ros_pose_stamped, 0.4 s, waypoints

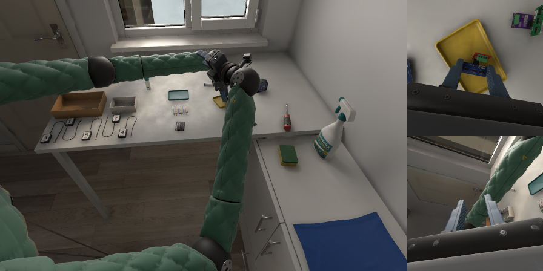R 844 22 357, 20 98 -6, 47 -15 -87, 36. L 1077 79 29, 14 -25 -96, -89 -46 -1, 44. Camera 309 -466 746, 50 45 -74, 68 -74 1
right_pose: {position: {x: 0.8437, y: 0.0223, z: 0.3574}, orientation: {x: -0.719, y: -0.114, z: -0.239, w: 0.642}}
right_gripper: {position: 0.0360}
left_pose: {position: {x: 1.0771, y: 0.0788, z: 0.0294}, orientation: {x: 0.845, y: -0.515, z: 0.127, w: 0.072}}
left_gripper: {position: 0.0440}

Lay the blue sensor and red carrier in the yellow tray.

right_pose: {position: {x: 0.8437, y: 0.0228, z: 0.3572}, orientation: {x: -0.720, y: -0.114, z: -0.239, w: 0.642}}
left_pose: {position: {x: 1.0771, y: 0.0787, z: 0.0254}, orientation: {x: 0.844, y: -0.515, z: 0.127, w: 0.072}}
left_gripper: {position: 0.0341}
